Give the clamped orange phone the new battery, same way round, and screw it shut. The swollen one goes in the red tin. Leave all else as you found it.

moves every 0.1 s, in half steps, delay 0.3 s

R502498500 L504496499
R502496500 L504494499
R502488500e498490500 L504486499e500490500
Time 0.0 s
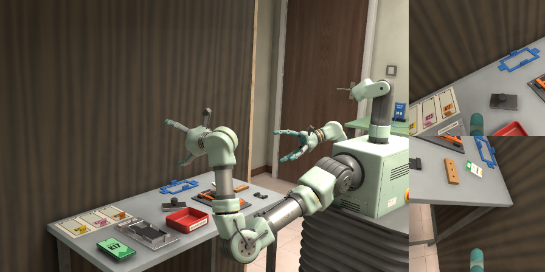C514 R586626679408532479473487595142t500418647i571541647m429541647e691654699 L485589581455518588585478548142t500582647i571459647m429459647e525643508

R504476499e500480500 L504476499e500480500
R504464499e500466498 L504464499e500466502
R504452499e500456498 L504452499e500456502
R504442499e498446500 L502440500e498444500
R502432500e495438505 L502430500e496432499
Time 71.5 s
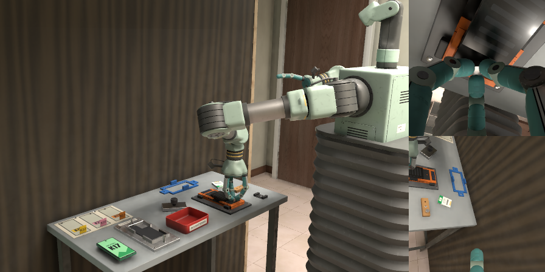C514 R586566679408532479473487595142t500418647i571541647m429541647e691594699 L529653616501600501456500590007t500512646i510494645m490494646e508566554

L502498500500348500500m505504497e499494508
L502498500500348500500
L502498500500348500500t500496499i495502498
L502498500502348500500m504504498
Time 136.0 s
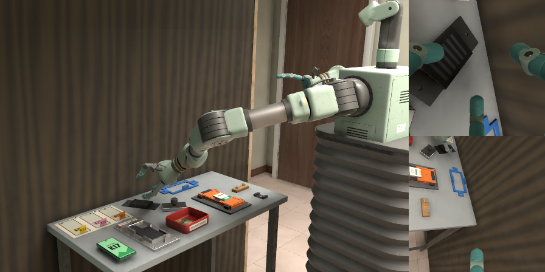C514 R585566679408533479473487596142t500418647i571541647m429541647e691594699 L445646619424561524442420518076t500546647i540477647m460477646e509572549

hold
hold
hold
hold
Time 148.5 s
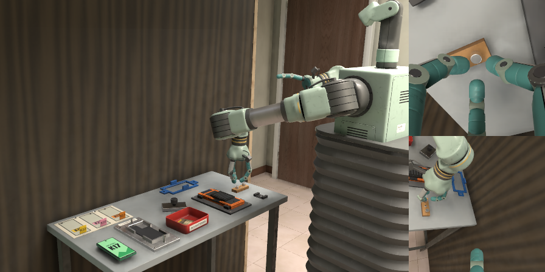C514 R586566680408532479473487596142t500418647i571541647m429541647e691594699 L535651656499600501438500421019t500519646i515492645m485491645e519578588

hold
hold
L500508498
L499518496
L499524496
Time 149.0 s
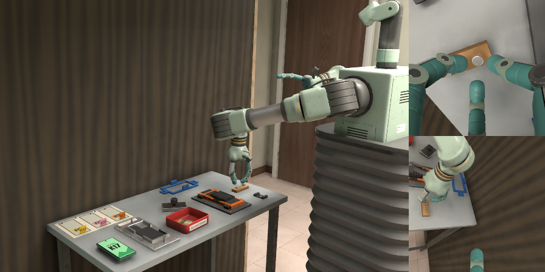C514 R586566680408532479473487596142t500418647i571541647m429541647e691594699 L535651656500600500441500420024t500520647i517490647m482490646e519578589

L499524496
L501518496
L502514498t500496500i496502500m503501500
Lt500495500m503502500
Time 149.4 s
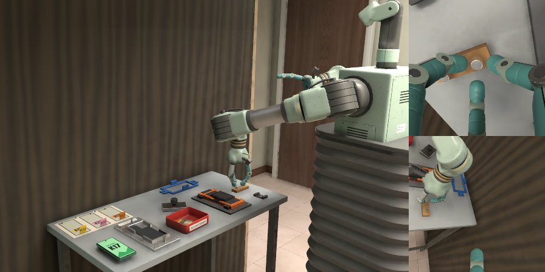C514 R586566679408532479473487596142t500418647i571541647m429541647e691594699 L535654656500600500440500420024t500520647i517490647m482490646e520580589

L502504498t500495500i496502500m504502500
Lt500495500i495503500m504502500
Lt500495500m504502500
Lt500495500i495503500m504502500
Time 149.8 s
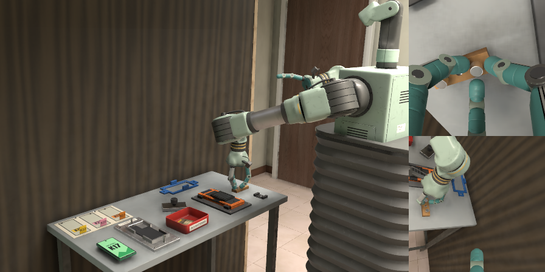C514 R586566680408532479473487596142t500418647i571541647m429541647e691594699 L535657656500600500440500420017t500516647i514492647m485491646e520581589

Lt500500499i499500500
L500496498t500497499i496502498m502502499
L500494498t500493496i491505494m507504495
L502490498t500489495i486508492m512507493
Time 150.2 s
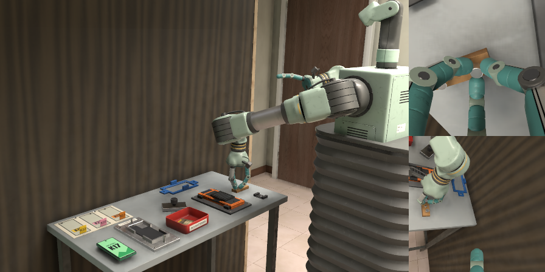C514 R586566679408532479473487595142t500418647i571541647m429541647e691594699 L535657656500600500440500420011t500513647i511493648m488493647e520582589

L502486498t500489494i486509491m513507492
L502484498
L500480498i487508492
L500478498t500490495m512507493
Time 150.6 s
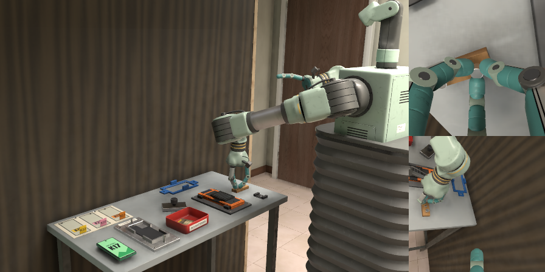C514 R586566680408532479473487596142t500418647i571541647m429541647e691594699 L535656656500600500440500420008t500512646i510494646m488494646e520581589

L500476498
L502482498
L502488498
hold
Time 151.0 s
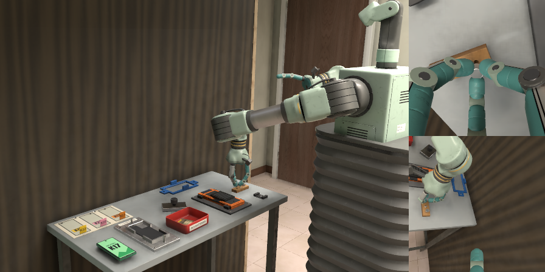C514 R586566679408532479473487596142t500418647i571541647m429541647e691594699 L535654656500600500440500420008t500511646i510494646m489493646e520580589

hold
hold
L500480490500476500500
L499464480500448500500
L494452458500410500500
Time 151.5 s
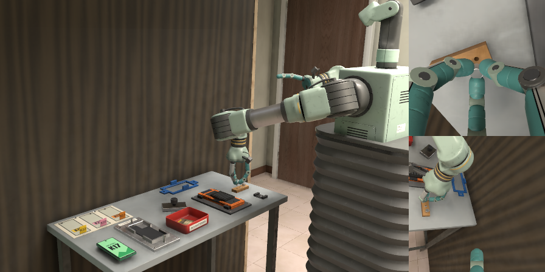C514 R586566679408532479473487596142t500418647i571541647m429541647e691594699 L535652656500600500440500420008t500511646i510494646m489493646e519579589

L491452439500378500500
L487460417500358500500
L485470403500348500500
L484480393500344498500
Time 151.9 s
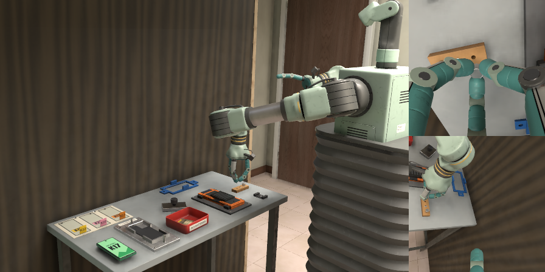C514 R586566680408532479473487596142t500418647i571541647m429541647e691594699 L535647653500600500467500406008t500511646i510494646m489493646e516573584

L484490391500342498500
L484500391500342498500
L484508395500342498500
L486516407500344500500i488509492
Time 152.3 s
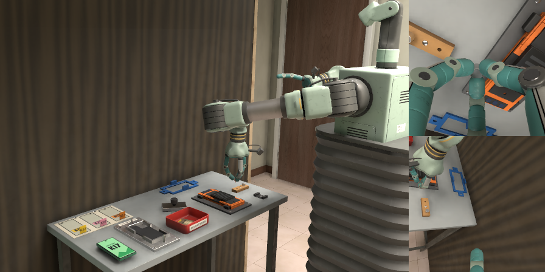C514 R586566679408532479473487595142t500418647i571541647m429541647e691594699 L532643640499600500537500407008t500511646i510494646m489493646e511568574

L490524423500348500500
L494530444500368500500
L496532462500394498500
L499524480500432500500
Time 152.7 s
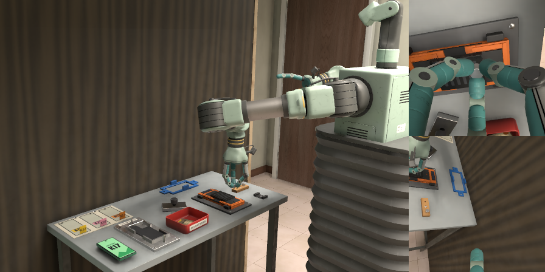C514 R586566679408532479473487595142t500418647i571541647m429541647e691594699 L529644623500600500595500468008t500511646i510494646m489493646e508565559

hold
hold
L502498498
hold
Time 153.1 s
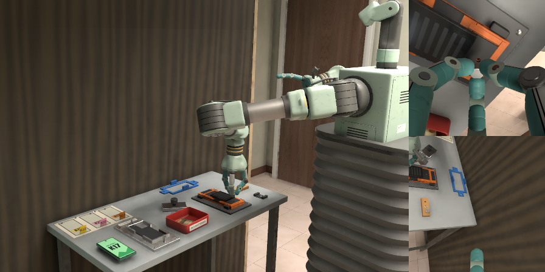C514 R586566679408532479473487595142t500418647i571541647m429541647e691594699 L528649616500600500594500534008t500512646i510494646m489493646e508566553

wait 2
L504504499
L504512499500500498500
L506518501
L504516499
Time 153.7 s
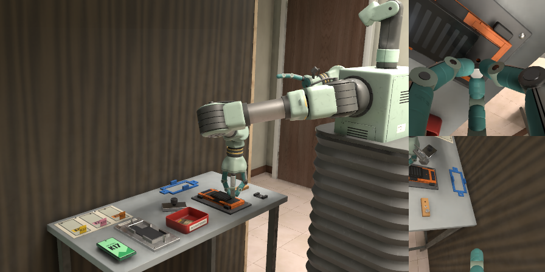C514 R586566679408532479473487595142t500418647i571541647m429541647e691594699 L528650616500600500593500536008t500512646i510494646m489493646e508566553

L504512499500500500500
L502508500
hold
L502502498t500491496i490508494m510505495
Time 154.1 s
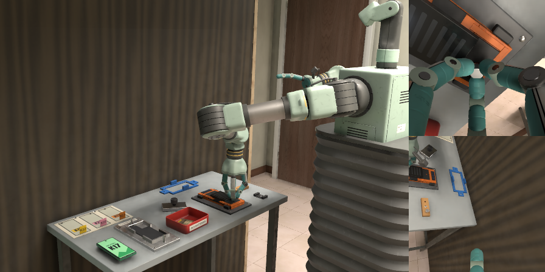C514 R586566679408532479473487595142t500418647i571541647m429541647e691594699 L529652616501600500593499536008t500512646i510494646m489493646e508568553

Lt500490495i489508493m512506493
L502500498i488509493
hold
hold
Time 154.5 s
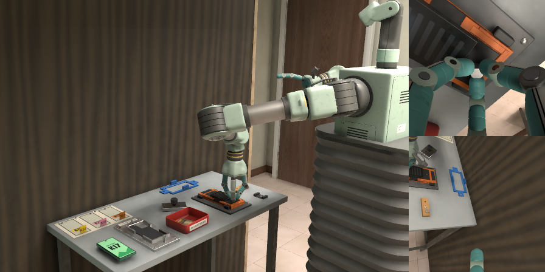C514 R586566679408532479473487595142t500418647i571541647m429541647e691594699 L529653616500600500593500536008t500512646i510494646m489493646e508568553

L502500498500546500500
L502498498500590500500
L502498498500628500500
L502498498500644500500
L500498498500648500500
L500496498500650502500
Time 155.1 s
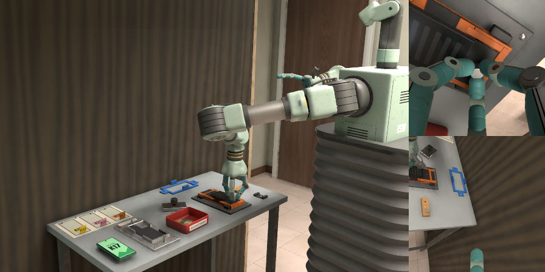C514 R586566679408532479473487595142t500418647i571541647m429541647e691594699 L529653616500600500598500519008t500512646i510494646m489494645e509569553

L500496498500648502500
L500496498502650502500
L500498498500650500500
L500498498500650500500
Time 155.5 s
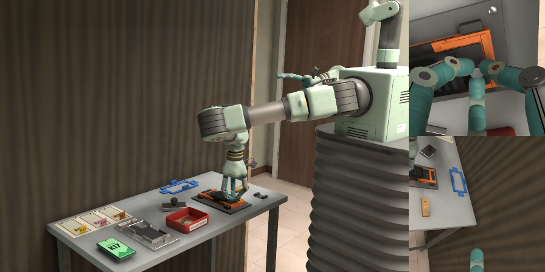C514 R586566679408532479473487596142t500418647i571541647m429541647e691594699 L529653616500600500576500435008t500512646i510495646m489494645e509570553

L500498500500648500500
L500496500500648500500
L500496500502648502500
L502496500502650502500
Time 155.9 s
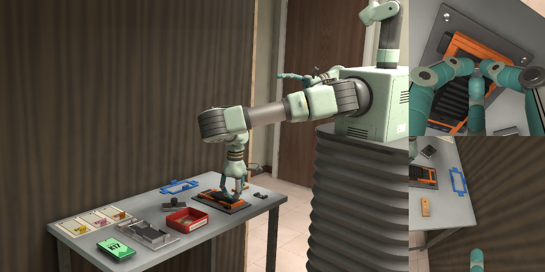C514 R586566679408532479473487595142t500418647i571541647m429541647e691594699 L529653616500600500505500400008t500512646i511494646m489493645e509570552

L502496500502650502500
L502496500500650500500
L502496500500650500500
L502498500500650500500
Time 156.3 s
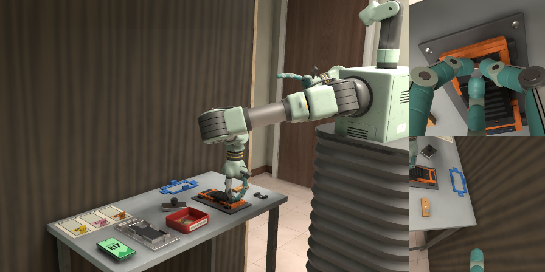C514 R586566679408532479473487595142t500418647i571541647m429541647e691594699 L529653616500600500438500421008t500512646i511495647m489493645e509571552

L502496500502650500500i486508492m511507494
L502496500502648500500
L502496500502648500500
L502496500502648502500
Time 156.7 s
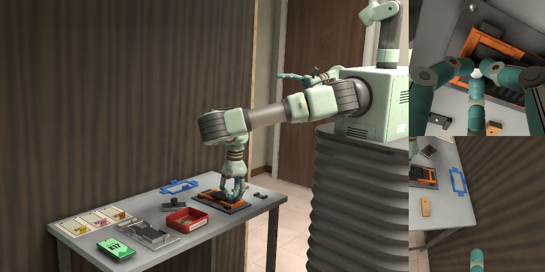C514 R586566679408532479473487595142t500418647i571541647m429541647e691594699 L529653616500600500400500502008t500512646i511494647m489493645e509572552

L502498500502650502500
L504498499500650502500
L504496499500650500500
L504496499500650500500
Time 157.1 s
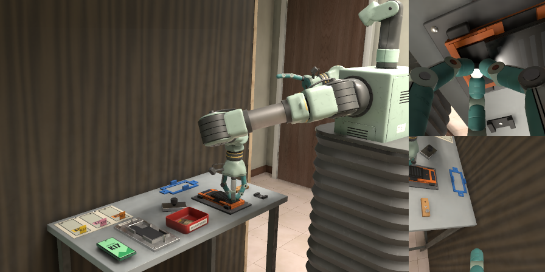C514 R586566679408533479473487595142t500418647i571541647m429541647e691594699 L528653616501600500425500567008t500512646i510494646m488494646e509573551

L504496497500650500500
L504496497502642500500t500492496i490507494m509505495
L502494498500604500500t500497499i497502499m503502499
L502492498500560500500t500501500i501500500m499500500
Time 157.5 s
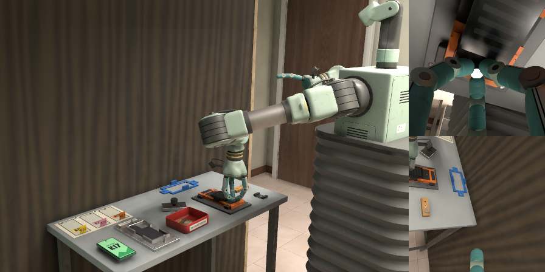C514 R586566679408532479473487596142t500418647i571541647m429541647e691594699 L528653616500600500498500600008t500512646i510494646m488494646e510574551

L502492498t500502500i502499500m498499500
L502490498500500500500t500503499i503498499m497498499
L502492498500456500500t500503499i503498499m497498499
L502492500500410500500m498499500
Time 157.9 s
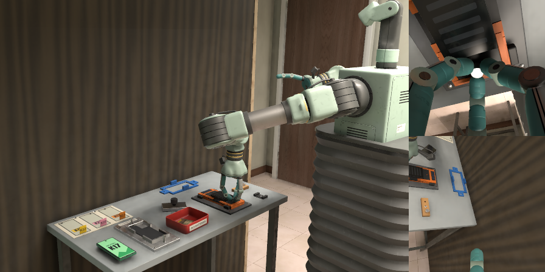C514 R586566679408532479473487596142t500418647i571541647m429541647e691594699 L529653616500600500558500582010t500513647i511494647m488494646e510574551

L502494500500374500500t500502500i503498500m499499501
L502494500500356500500t500502501
L502494498500352500500e497488509
L502494498500350500500
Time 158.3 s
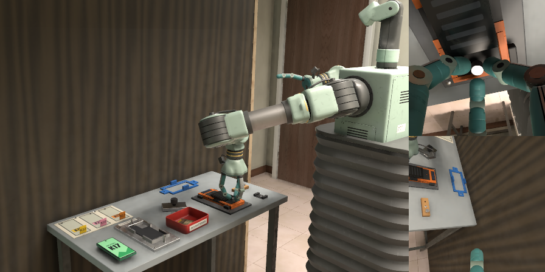C514 R586566679408532479473487595142t500418647i571541647m429541647e691594699 L529652616500600500544500590017t500516646i514492646m485492645e510574551

L502496498500350500500
L502496500500350500500
L502498498498350500500
L502498500498350500500
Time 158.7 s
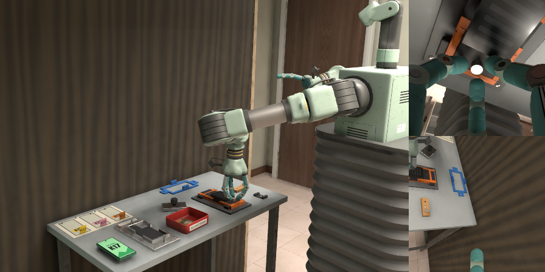C514 R586566679408532479473487596142t500418647i571541647m429541647e691594699 L529652616500600500458500591020t500518647i516490646m484491646e509572551

L502498500500350498500
L502498500500350500500
L502496498500348500500
L502496498500348500500
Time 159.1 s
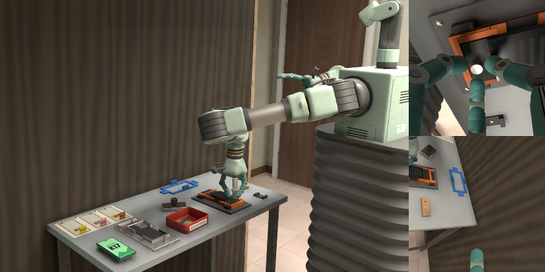C514 R586566679408532479473487595142t500418647i571541647m429541647e691594699 L529652616500600500405500531021t500518647i516490646m484491646e509571552

L502496500500350500500
L502498500500350500500
L502498500500350498500
L502498498500350498500
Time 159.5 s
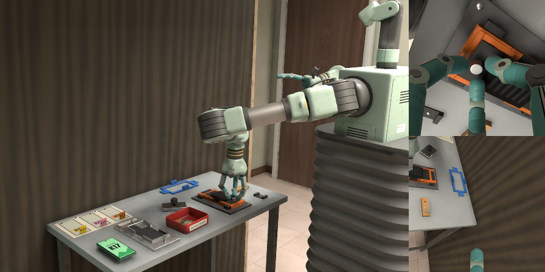C514 R586566679408532479473487595142t500418647i571541647m429541647e691594699 L529652616500600500408500460021t500518647i516490646m484491646e509570552

L502498498500350498500
L502498498498350500500
L502498498498350500500
L502496500500350500500
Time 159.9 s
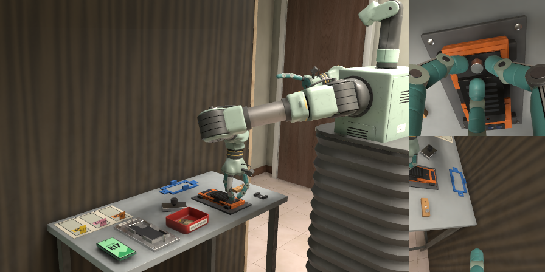C514 R586566679408532479473487595142t500418647i571541647m429541647e691594699 L529652616500600500467500405021t500518647i516490646m484491646e509570552

L502496500500350500500
L502498500500350500500
L502500498500350500500
L502500498500350500500
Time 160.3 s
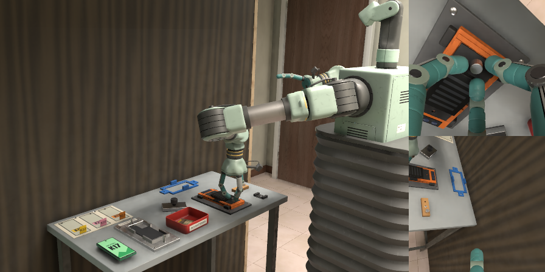C514 R586566679408532479473487595142t500418647i571541647m429541647e691594699 L529652616500600500547500412021t500518647i516490646m484491646e509569552

L502500498500350500500
L502500500500356500500
L502500500500394500500
hold
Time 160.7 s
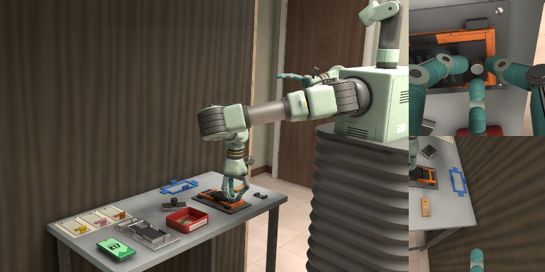C514 R586566679408532479473487595142t500418647i571541647m429541647e691594699 L529652616500600500599500485021t500518647i516490646m484491646e508568553

L502498500500476500500
Li500500501
hold
hold
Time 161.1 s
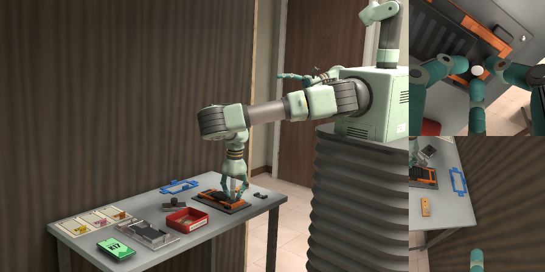C514 R586566679408532479473487595142t500418647i571541647m429541647e691594699 L529652616500600500592500539020t500518647i516491646m484491646e508568553

L502500498t500494499i496503500m504502500
L501502496t500494500
Li496503500m504502500
L502500498500508500500t500499499i498501499m502501499
L502498498500546500500t500496497i494503496m506503496e499496506
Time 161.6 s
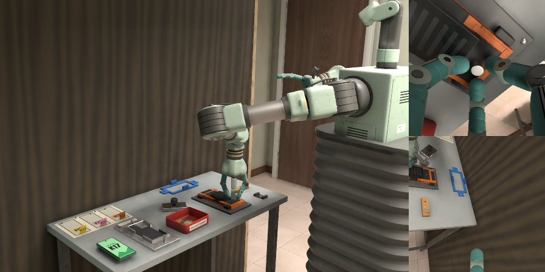C514 R586566679408532479473487595142t500418647i571541647m429541647e691594699 L529652616500600500591500540018t500517647i515491647m485492646e508568553

L502498498500590500500t500491495i488507493m512507493
L502498498500626500500t500488494i485509491m514508492
L502498498500642500500
L502498498500648500500
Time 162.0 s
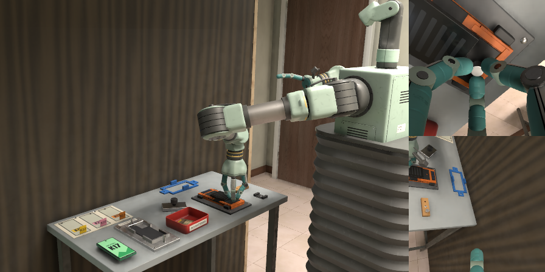C514 R586566679408532479473487596142t500418647i571541647m429541647e691594699 L529653616500600500596500529010t500513646i511494646m489494645e508568553

L502498498500650500500
L502498498500650500500
L502498498500650500500
L502498498500650500500
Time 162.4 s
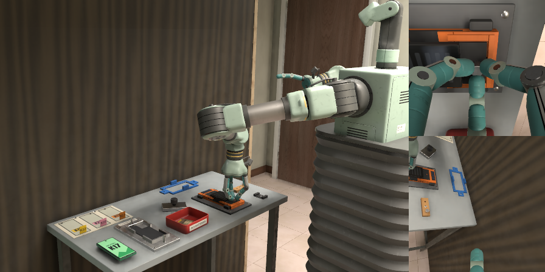C514 R586566679408532479473487596142t500418647i571541647m429541647e691594699 L529653616500600500589499455008t500512646i510494645m490494645e508569553

L502498498502650500500
L502498498502650500500
L502498498502650500500
L502498498500650502500
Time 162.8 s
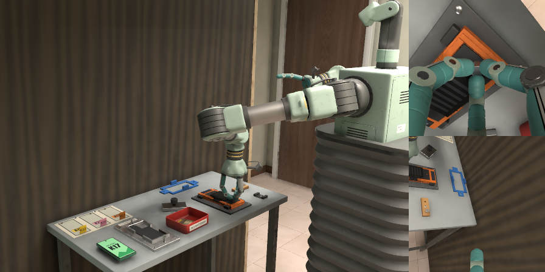C514 R586566679408532479473487596142t500418647i571541647m429541647e691594699 L529653616500600499528499404008t500512645i510494645m490494645e509570553

L502498498500650502500
L502498498500650502500
L502498498500652500500
L502498498500652500500
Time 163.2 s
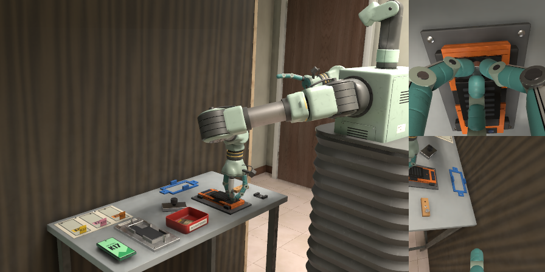C514 R586566679408532479473487595142t500418647i571541647m429541647e691594699 L529653616500600500458500409008t500512645i510494645m490494645e509570552

L502498498500650500500
L502498498500650500500e501502504
L502498498500650500500
L502498498500650500500
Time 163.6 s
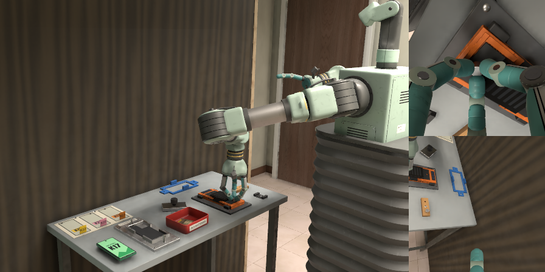C514 R586566679408532479473487596142t500418647i571541647m429541647e691594699 L529653616500600500405500470007t500512645i510494645m490494645e509571552

L502498498500650500500i488509492m513508492
L502498498502650500500
L502498498502650500500
L502496498502650500500
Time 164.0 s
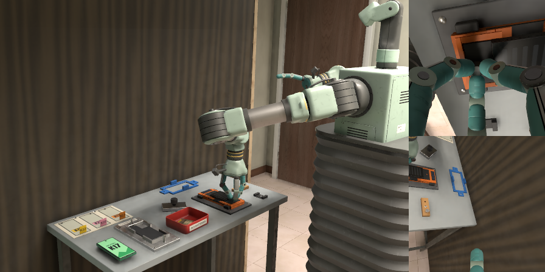C514 R586566679408532479473487596142t500418647i571541647m429541647e691594699 L529653616500600500413500549007t500512645i510494645m490494645e509572552

L502496498500650502500
L502498498500652502500
L502498500500644502500t500492496i490507494m509506494
L502496500500606500500t500497498i497502498m503502498
